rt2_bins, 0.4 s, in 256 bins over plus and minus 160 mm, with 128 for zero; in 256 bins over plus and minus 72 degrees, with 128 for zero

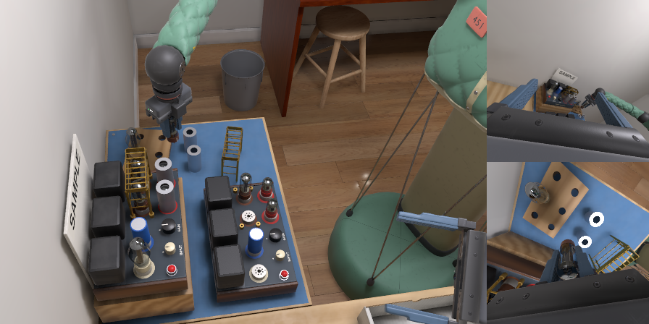R 835 -277 182, 0 0 -100, -93 -37 0, 29. L 736 370 518, 74 -66 -12, -57 -71 41, 110. Base. Camera 1064 509 1061, -31 -54 -78, -89 45 4

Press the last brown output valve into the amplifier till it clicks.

0 96 213 143 128 128 165 213 128 128 128 128 128 128 0 128 128 128
